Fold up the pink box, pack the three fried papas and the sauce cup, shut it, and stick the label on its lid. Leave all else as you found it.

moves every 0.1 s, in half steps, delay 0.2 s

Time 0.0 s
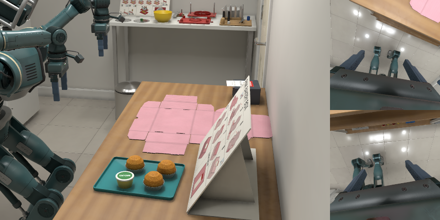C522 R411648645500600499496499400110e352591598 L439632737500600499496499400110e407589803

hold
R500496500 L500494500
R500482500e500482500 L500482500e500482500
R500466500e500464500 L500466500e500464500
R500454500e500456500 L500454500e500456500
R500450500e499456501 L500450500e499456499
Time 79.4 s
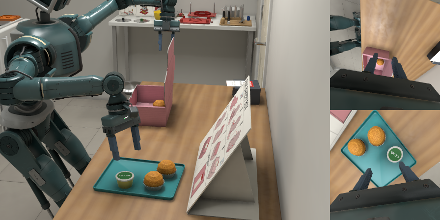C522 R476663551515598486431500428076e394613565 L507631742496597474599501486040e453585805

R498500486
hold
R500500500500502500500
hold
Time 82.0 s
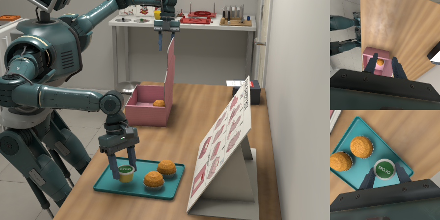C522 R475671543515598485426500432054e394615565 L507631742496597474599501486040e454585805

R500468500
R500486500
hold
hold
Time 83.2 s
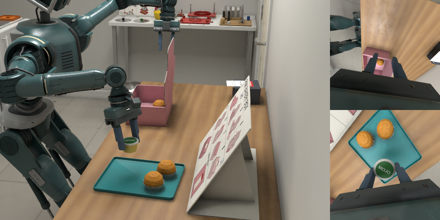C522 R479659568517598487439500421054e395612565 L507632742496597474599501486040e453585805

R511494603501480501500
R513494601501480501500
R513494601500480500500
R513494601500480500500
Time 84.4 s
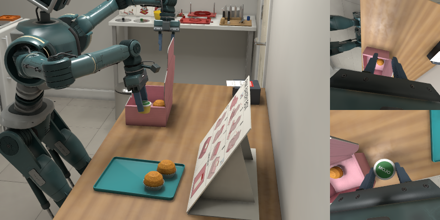C522 R488655635521598495479499402054e430605579 L507631742496597474599501486040e454585805

R528496598501490501500e567486566
R534500595e564488572
R536510589e557496573
R529542565
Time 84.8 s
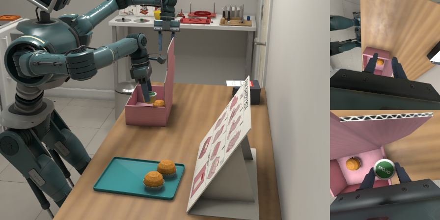C522 R494654657520598497487500401054e445602594 L507631742496597474599501486040e454585805

R518572538
R509588516
R503584503
R499566499
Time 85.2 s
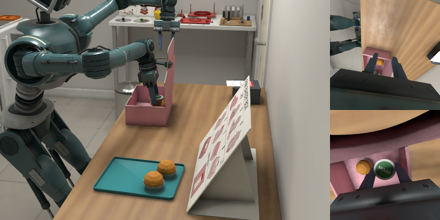C522 R498665667520598497487500401054e451606602 L507631742496597474599501486040e453585805

R499542499501500499514
R500520500
hold
hold
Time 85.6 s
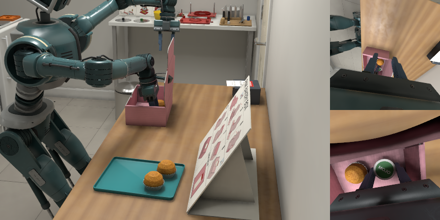C522 R498678667521598498487500401058e452613603 L507631742496597474599501486040e453585805

hold
hold
R500462500
R499424499500500500508
R498406491
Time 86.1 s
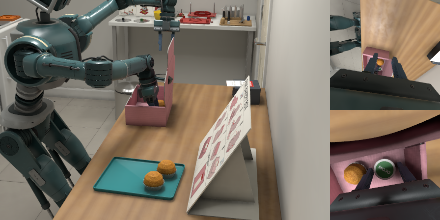C522 R498675667521598498487501401068e452612603 L507632742496597474599501486040e453585805

R494410478
R485440447
R475476415
R473498404500506500500e442496431
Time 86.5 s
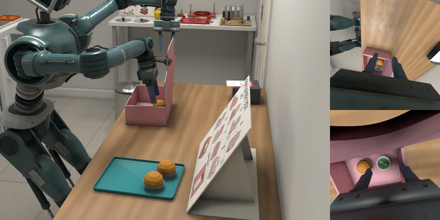C522 R496657661521598498487501401076e448604597 L507632742496597474599501486040e453585805

R479504407499512501500
R488504417499524501500
R494504425500534500500
R497504428500536500500
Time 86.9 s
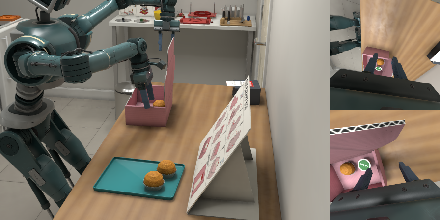C522 R492657643521598496480500402076e438604586 L507631742496597474599501486040e454585805

R497504428499536501500
R498504429499538501500
R500504428500538500500
R506504417500534500500
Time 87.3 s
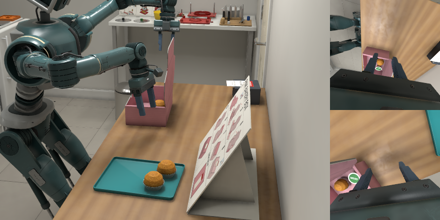C522 R491658625518598490451500413076e428606578 L507631742496597474599501486040e454585805

R514506407500530500500
R523508402500528500500
R527508398499526499500
R529508397497526500500e490500495
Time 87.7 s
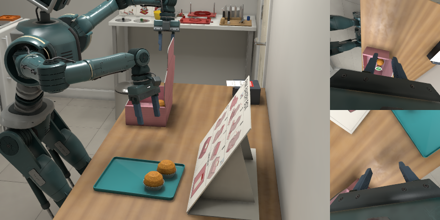C522 R493659608516598487433501426076e423607574 L507631742496597474599501486040e454585805

R526508397499526501500e496498498
R529508397500526500500
R529510397499526499500
R529508400499524499500
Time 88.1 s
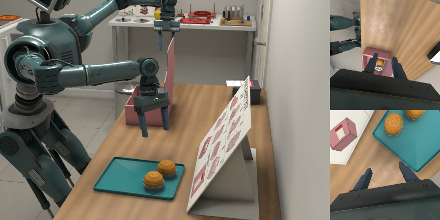C522 R499661585512598483420500441076e420608573 L507632742496597474599501486040e453585805

R527506404499524499500
R523506421499520499500
R516504443499514499500
R510502469499508499500
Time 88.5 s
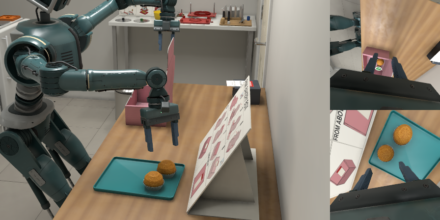C522 R504663562508598481409500458076e425610575 L507631742496597474599501486040e453585805

R506500486
hold
hold
hold
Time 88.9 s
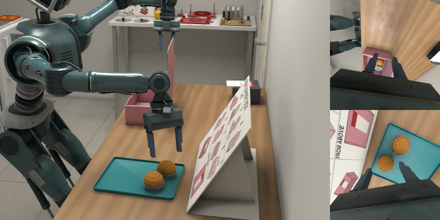C522 R506664557508598481408500462076e427611577 L507631742496597474599501486040e453585805

hold
R500538503
R500574506
R500576503
R500554503
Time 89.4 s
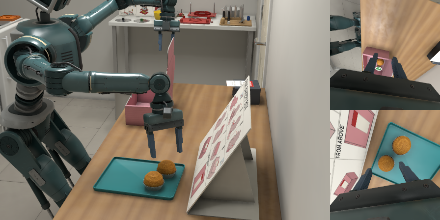C522 R506669558508598480408500461076e427614576 L507631742496597474599501486040e453585805

R500528503
R500510500
hold
R500500500500500500474
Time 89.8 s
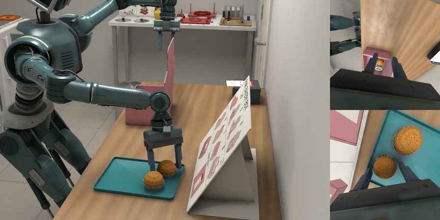C522 R506679558508598480408500461076e427617576 L507631742496597474599501486040e453585805

hold
hold
hold
hold
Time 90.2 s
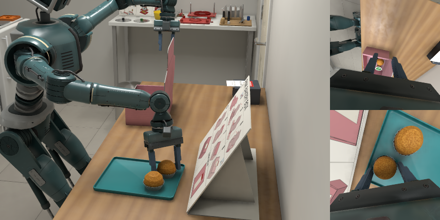C522 R506679558508598480408500461065e427617576 L507631742496597474599501486040e453585805

hold
R500498500
R500484500
R500466500
R500446500
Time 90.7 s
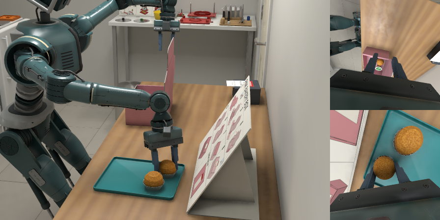C522 R506679558508598480408500461050e427617576 L507631742496597474599501486040e453585805

R500436500
R500438500
R500450500
R500470500
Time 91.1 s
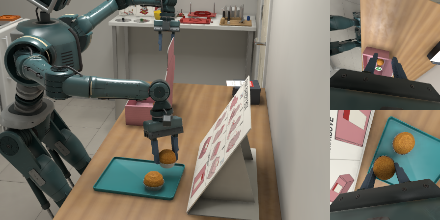C522 R506667558509598480408500461050e426612576 L507631742496597474599501486040e453585805

R500486500
Re501488501
hold
hold
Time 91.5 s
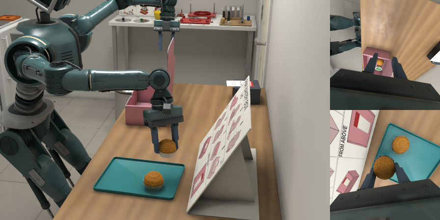C522 R506661558508598481408500461050e427610576 L507631742496597474599501486040e453585805

hold
R491496538500490500500
R481492578500480500500
R476488596500476500500
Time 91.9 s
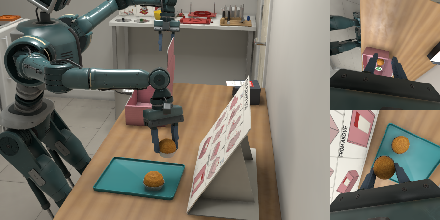C522 R505661559508598481408500461050e425609576 L507631742496597474599501486040e453585805

R474490601501474501500
R471492603501474501500
R473492605500474500500
R473490605500474500500
